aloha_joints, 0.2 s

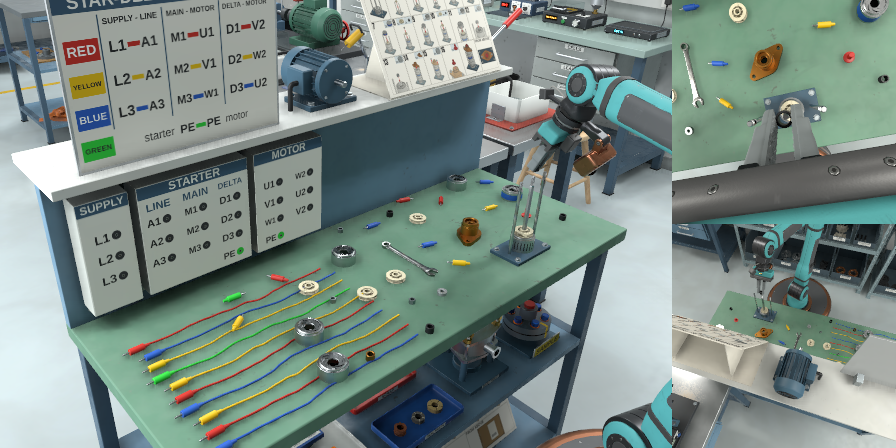R joints 14 -23 108 8 71 162, 497 -78 232, 42 3 -91, 7 -100 0, 16. Base. Camera -304 1097 811, 70 -53 -48, -60 -80 2
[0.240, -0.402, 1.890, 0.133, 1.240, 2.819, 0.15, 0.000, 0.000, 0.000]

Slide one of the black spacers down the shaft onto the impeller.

[0.237, -0.406, 1.906, 0.134, 1.228, 2.820, 0.10, 0.000, 0.000, 0.000]
